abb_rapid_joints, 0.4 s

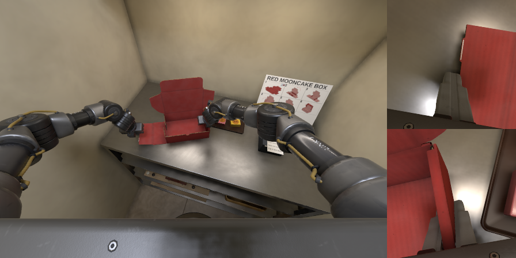R joints 65 3 -103 47 -37 -24 117, 690 -70 872, 49 8 -87, 16 -99 0, 9. L joints 62 36 -91 74 -52 -30 123, 603 323 878, 32 6 -95, 8 -100 -4, 0. Torso joints 908. Base. Head 0 54. Camera 120 2 1594, 58 0 -81, 0 -100 0
T_ROB_R: MoveAbsJ [65.4,3.3,-102.7,46.6,-36.6,-24.2,117.0], vmax, fine, tool0;
T_ROB_R: g_MoveTo 9.3;
T_ROB_L: MoveAbsJ [62.3,36.0,-90.7,74.3,-51.8,-29.6,123.0], vmax, fine, tool0;
T_ROB_L: g_MoveTo 0.0;
Set_torso [908.0];
Set_base [0.0,0.0,0.0];
Set_head [0.0,54.5];

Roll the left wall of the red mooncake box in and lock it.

T_ROB_R: MoveAbsJ [64.6,3.6,-103.6,47.0,-33.8,-25.1,116.4], vmax, fine, tool0;
T_ROB_R: g_MoveTo 7.8;
T_ROB_L: MoveAbsJ [64.5,36.5,-86.0,76.0,-59.2,-25.7,136.8], vmax, fine, tool0;
T_ROB_L: g_MoveTo 0.5;
Set_torso [906.6];
Set_base [-0.1,0.0,0.0];
Set_head [0.1,54.4];
